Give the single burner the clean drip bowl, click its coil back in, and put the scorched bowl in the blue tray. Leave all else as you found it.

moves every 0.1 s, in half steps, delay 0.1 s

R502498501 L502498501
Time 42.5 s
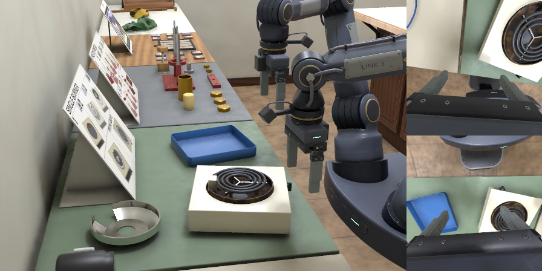C522 R543606564500600500520500402110e595548623 L550623488500600500480500598110e626549477

B501504500
B505516500
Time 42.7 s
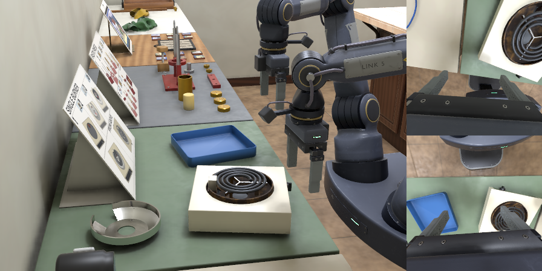C522 R543606564500600500520500402110e595548623 L550623488500600500480501598110e626549477

B509531500
R501500492 L501502492 B513544500
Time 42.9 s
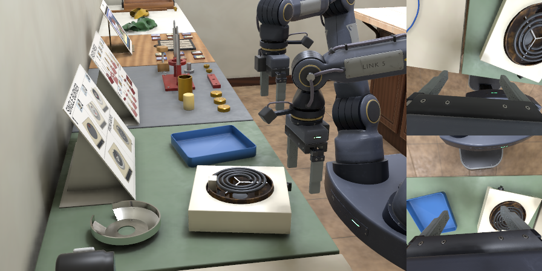C522 R543606561500600500520500402110e594548620 L549623485500600499480501598110e625549474

B516552501
B517556501
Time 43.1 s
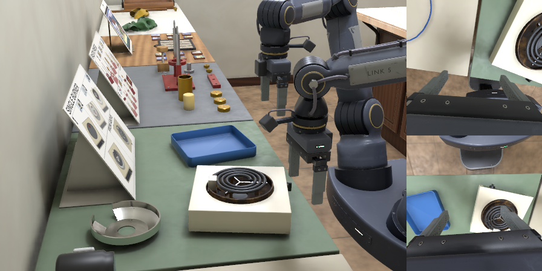C522 R542606549500600500520500402110e594548611 L549623473500600499480501598110e625549465

B516555501
B514547500
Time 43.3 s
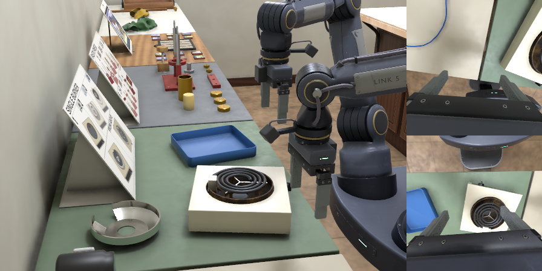C522 R540606537500600500520500402110e592548599 L547623461500600500480500598110e624549453

B511535500
B506520500
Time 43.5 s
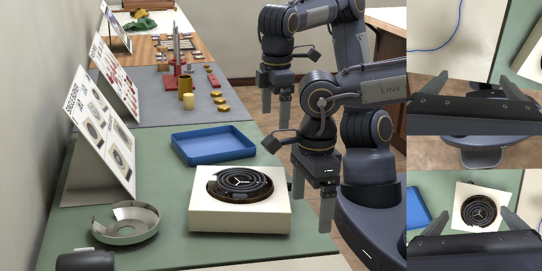C522 R540606527500600500521500402110e592548588 L547623451500600500480500598110e623549443

hold
hold
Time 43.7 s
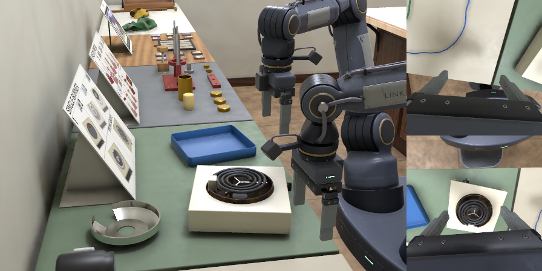C522 R539606523500600501521500402110e591548583 L546623447500600500480500598110e623549438

hold
hold
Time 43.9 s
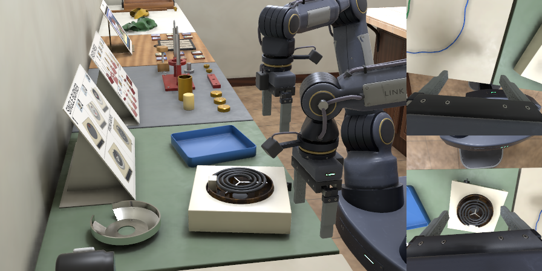C522 R540606525500600500520500402110e591548583 L547623449500600499480501598110e623549437

hold
hold
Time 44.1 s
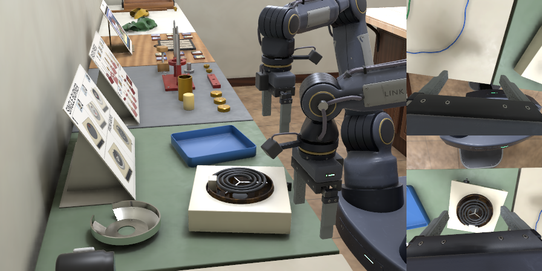C522 R540606524500600500521500402110e591548583 L547623448500600500480500598110e623549437

hold
R511500520 L492500518500498500500
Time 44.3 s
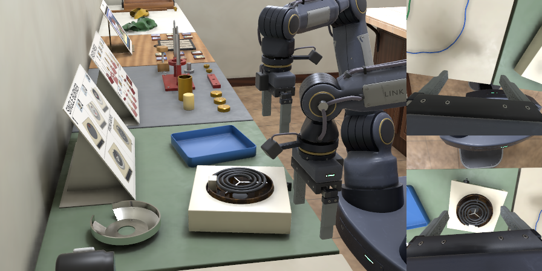C522 R540606524500600500521500402110e591548583 L547623448500600500480500598110e623549437

R520500541 L481504540500492500487
R532498568 L467506568500476500500
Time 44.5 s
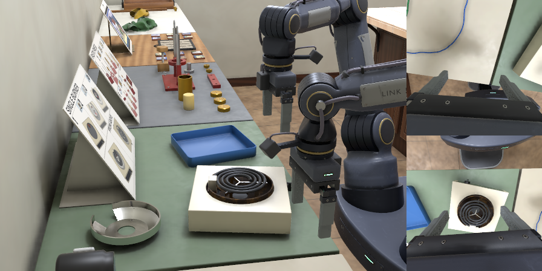C522 R541606526500600500520500402110e592548584 L545623450500600500479500598110e622549437

R541498587 L455508585500460500472
R546498597 L446510601500446500500
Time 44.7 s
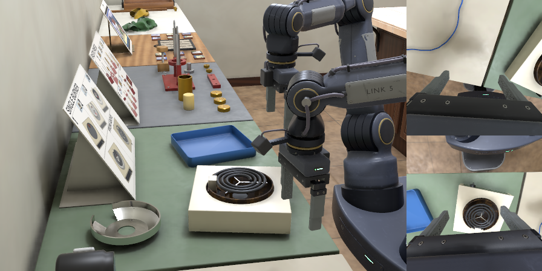C522 R544606534500600500521500402110e597548588 L541624458501600500469501595097e617549439

R544498592 L443512609500438500477
R535498571 L442512612500436500500
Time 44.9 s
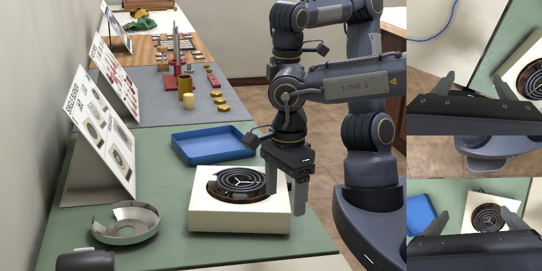C522 R549606544500600500521500402110e606549594 L536625469501600499450501587075e609549442

R524500547 L443512610501436503490
R513500525 L440512611501434503500
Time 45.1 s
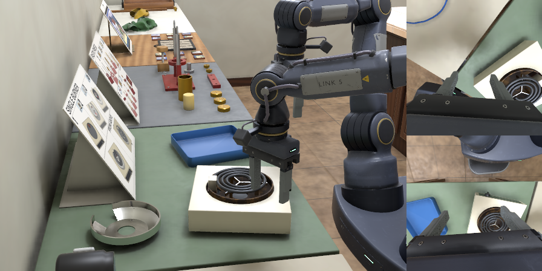C522 R552606551500600500521500402110e612551598 L529627480501600499432501573061e601551447

L441512610501436503500
L441512610500434500500
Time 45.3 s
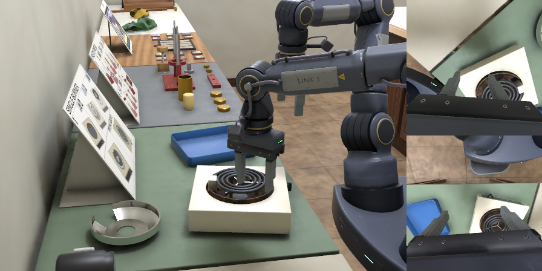C522 R553606553500600500521500402110e615552600 L523628492501600499417501555058e593552455

L444512607500436500500
L448510602501444503500
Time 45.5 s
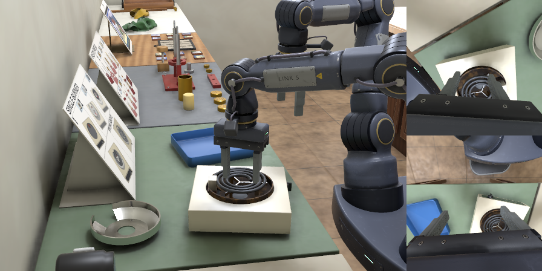C522 R553606553500600500520500402110e615552600 L517629503501600499406501534058e586556464

L455508587501458503500
L465506568501474503500
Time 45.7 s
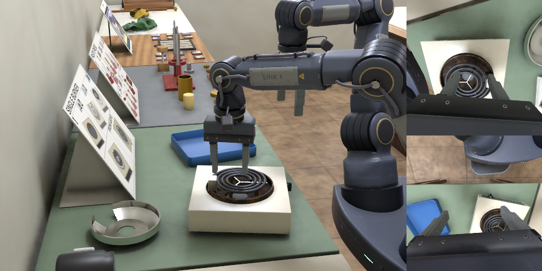C522 R553606553500600500521500402110e615552600 L512631514500600499401501516058e580560473

L477506545
L489500521502498501500
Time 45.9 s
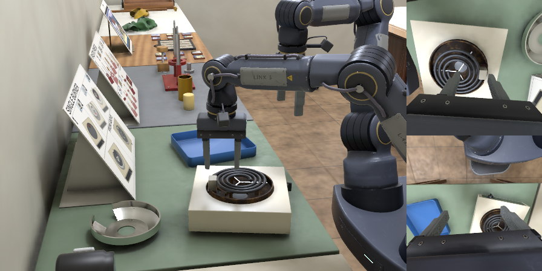C522 R553606553500600500521500402110e615552600 L508632520500600499400500508058e576564480

hold
hold
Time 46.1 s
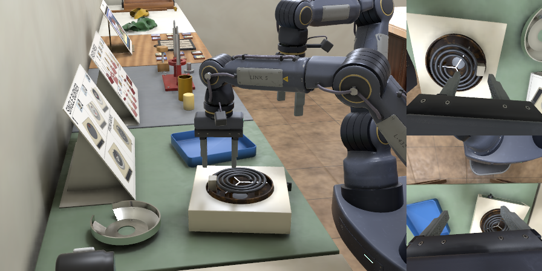C522 R553606553500600500521500402110e615552600 L507632522500600500400500508058e574566482

L503500497
hold
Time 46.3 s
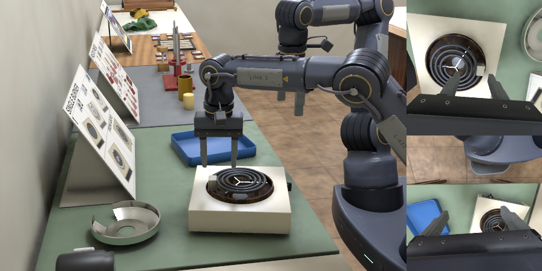C522 R553606553500600500521500402110e615552600 L507632522500600500400500508058e574566482

hold
R503498497 L503498497
R505496498 L503496497
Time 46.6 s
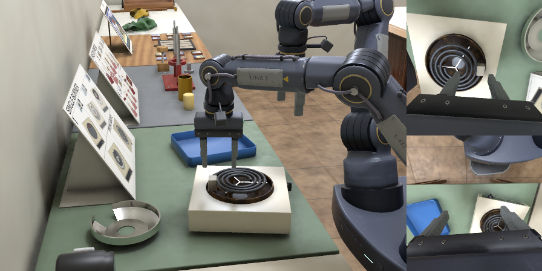C522 R553606553500600500520500402110e615552600 L507632522500600500400500508058e574566482

hold
hold
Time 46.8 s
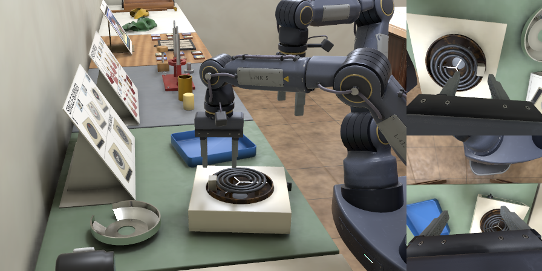C522 R553606553500600500520500402110e615552600 L507632522500600500400500508058e574566482

hold
L502520496
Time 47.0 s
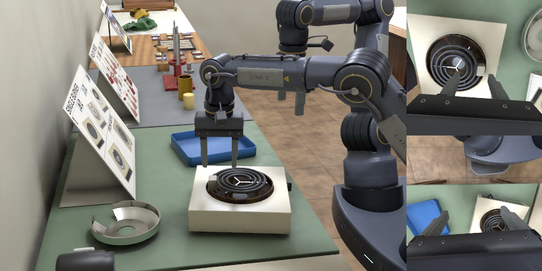C522 R553606553500600500521500402110e615552600 L507631522500600500400500508058e574566482

L502540496
L502546496
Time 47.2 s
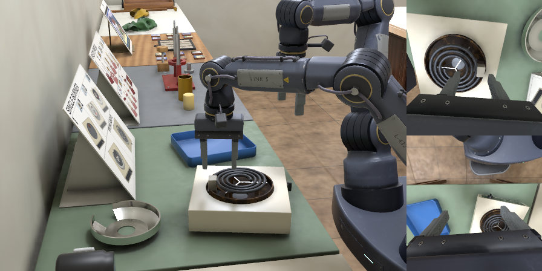C522 R553606553500600500521500402110e615552600 L507634522500600500400500508058e574566482

L501540498
L503534499
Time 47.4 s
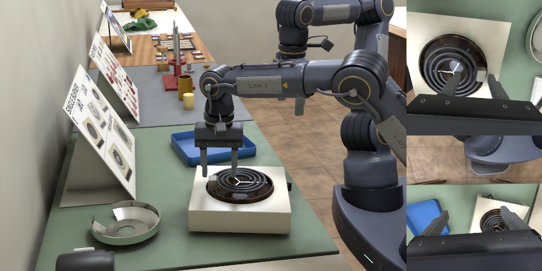C522 R553606553500600500521500402110e615552600 L507639522500600500400500508058e573567482

L503528499
hold
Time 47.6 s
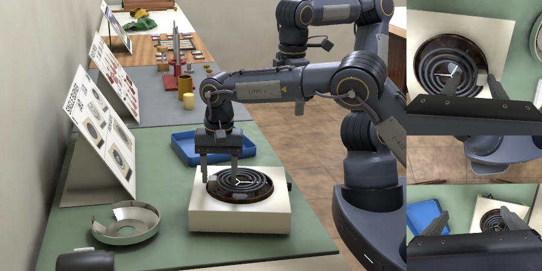C522 R553606553500600500521500402110e615552600 L507643522500600500400500509058e573567482

hold
L503498497
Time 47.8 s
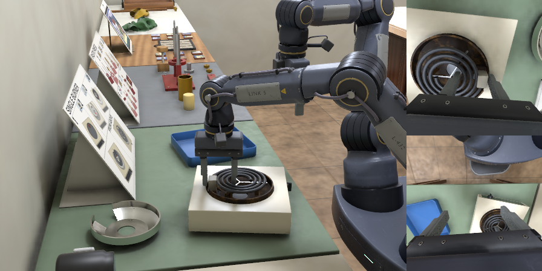C522 R553606553500600500521500402110e615552600 L507644522500600500400500508058e573568482

L503498497500500500460
L503498499500500500460
L501498498500500500460
hold
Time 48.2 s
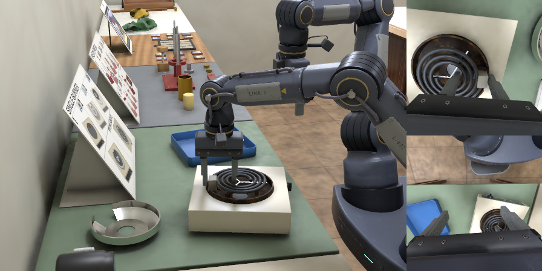C522 R553606553500600500521500402110e615552600 L507644521500600500400500508058e573568482

hold
L503500499500500500490
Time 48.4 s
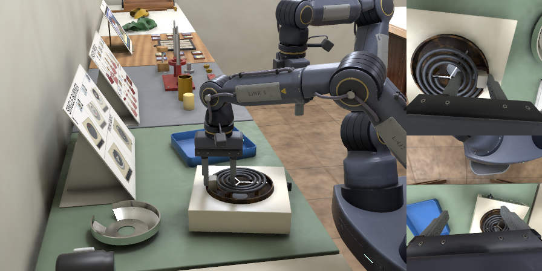C522 R553606553500600500521500402110e615552600 L507644522500600500400500508051e572568482

L503500499500500500490
L503500499500500500490
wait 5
L503484499
L503468499
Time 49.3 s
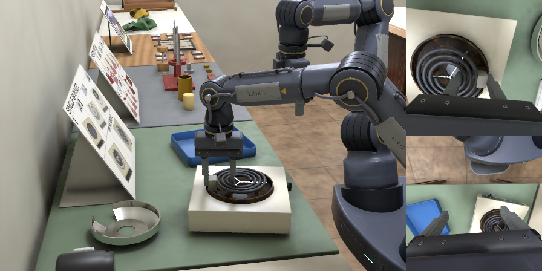C522 R553606553500600500521500402110e615552600 L507644522500600500400500508051e572568482

L503450499
L503450499
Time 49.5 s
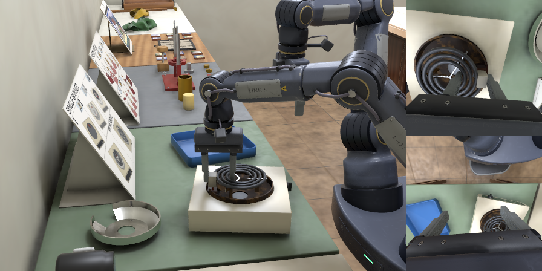C522 R553606553500600500521500402110e615552600 L507640522500600500400500508051e573567482

L503440497
L507432490
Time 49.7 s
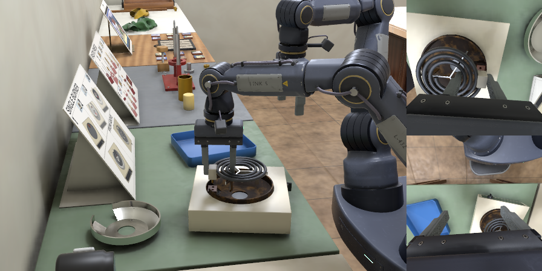C522 R553606553500600500521500402110e615552600 L507635522500600500400500508051e574566482

L514440461
R500502496500500500489 L525458426
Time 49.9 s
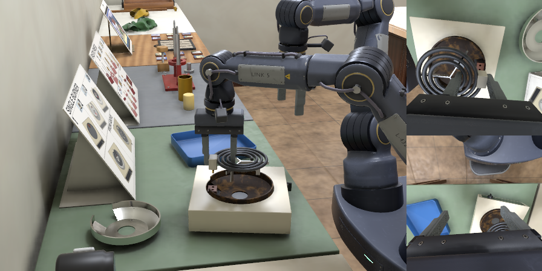C522 R553606553500600500521500402110e615552600 L508628520500600500400500508051e575565481

R482512490500498500500 L534476395
R459526483500494500460 L539488376
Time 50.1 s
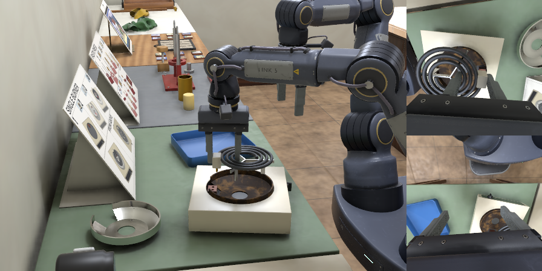C522 R552606552500600500521500402110e615552600 L510624511500600500400500509051e578562477

R431544473500486500460 L540496369
R410558466500480500460 L541498372
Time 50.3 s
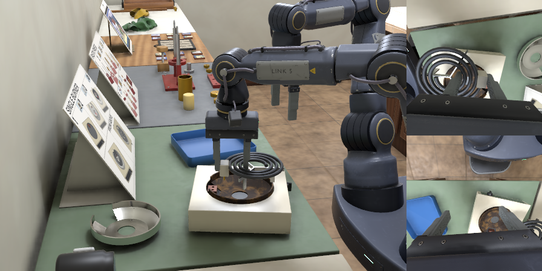C522 R547609550501600500523500403096e611550597 L514624498500600500400500508051e584557468

R394568462499476502460 L542498374
R392570463499474502460 L537498387e545486439
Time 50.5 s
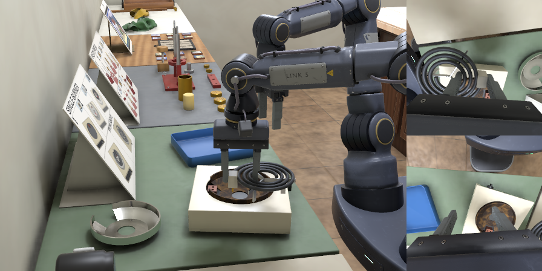C522 R537616547501600500531500405070e603549592 L518624485500600500400500508051e590554460

R394568464501474503460 L530496413
R399564466501478503468 L520496441
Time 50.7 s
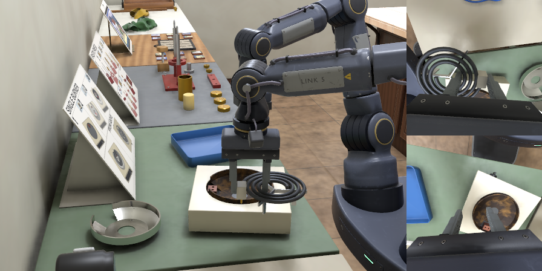C522 R526623543501600500540500408043e592548586 L521624474500600500400500508051e595552454

R420548473499486502500 L512496471498500499500
R447532482498492504500
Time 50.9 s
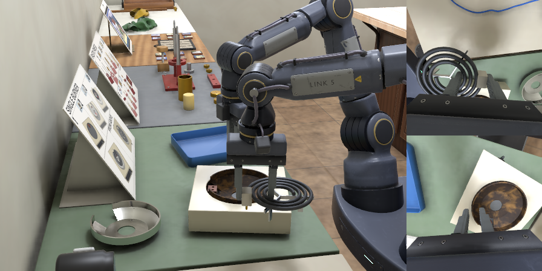C522 R515630540501600501546500411018e581550580 L523624469500600500400500508051e598551450

R475514492
R493504497499500502500
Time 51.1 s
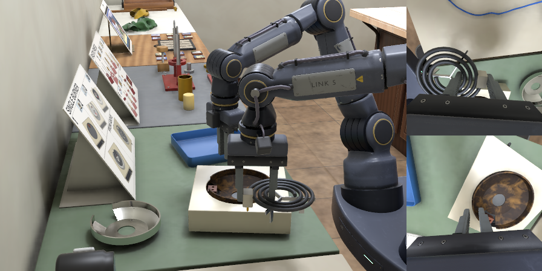C522 R511633538500600500548500412018e576551577 L523624468500600500400500509051e599551450

L502498501
hold
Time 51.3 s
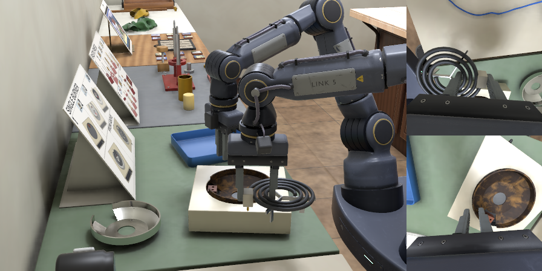C522 R510633538500600500548500412018e575552577 L523624468500600500400500508051e599551450

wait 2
L502498501
L501498503
hold
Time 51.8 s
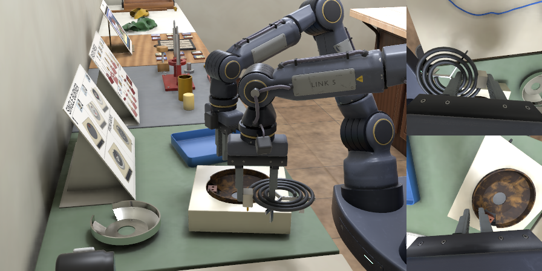C522 R510633538500600500548500412018e575552577 L523624468500600500400500508051e598551450

hold
hold
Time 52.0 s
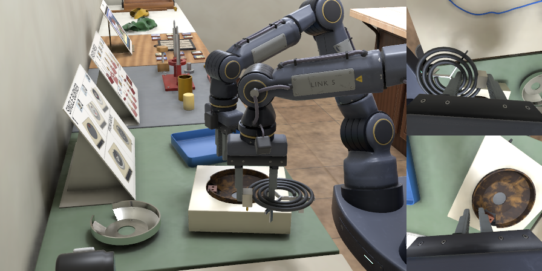C522 R510633538500600500548500412018e575552577 L523624468500600500400500508051e598551450

R503516499
R502536501
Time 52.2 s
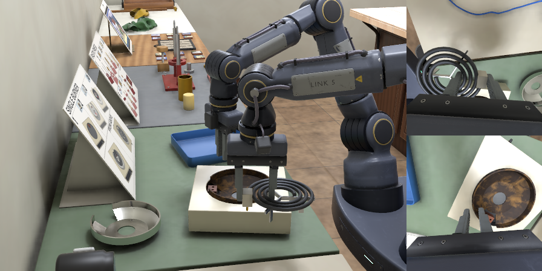C522 R510633538500600500548500412018e575552577 L523624468500600500400500508051e598551450

R502546501
R502542501
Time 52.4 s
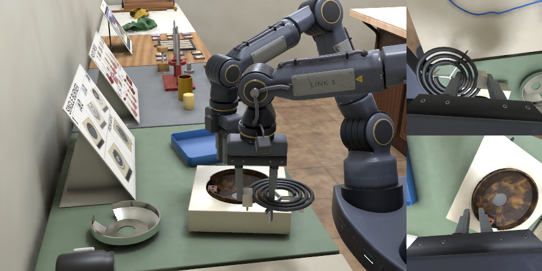C522 R510637538500600500548500412018e574552576 L523624468500600500400500508051e598551450

R502534501
R502526501
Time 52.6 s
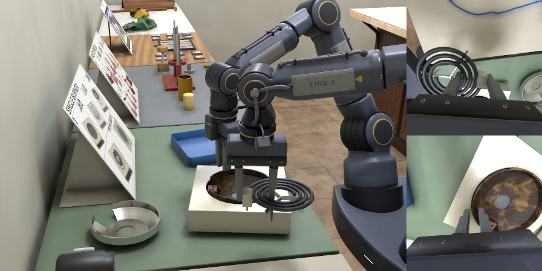C522 R510641538500600500548500412018e572553576 L523624468500600500400500508051e598551450

R502514501
hold
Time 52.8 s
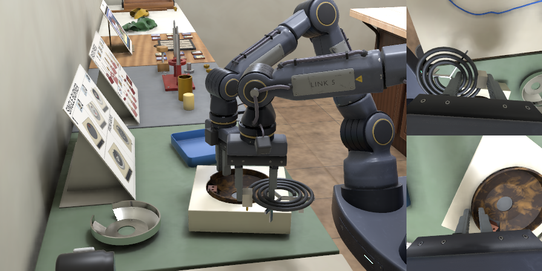C522 R510644538500600500548500412018e571553576 L523624468500600500400500508051e598551450

hold
R502498501500498500482
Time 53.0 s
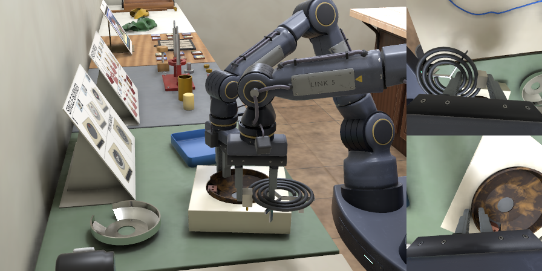C522 R510645538500600500548500412018e571553575 L523624468500600500400500508051e598551450

hold
hold
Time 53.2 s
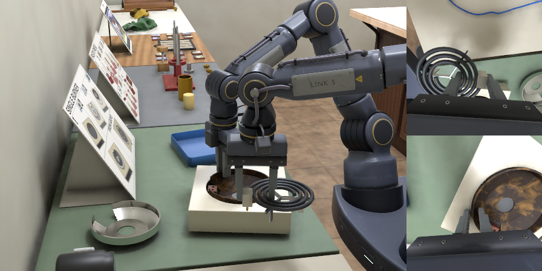C522 R510645538500600500549500413018e571553576 L523624468500600500400500508051e598551450

hold
hold
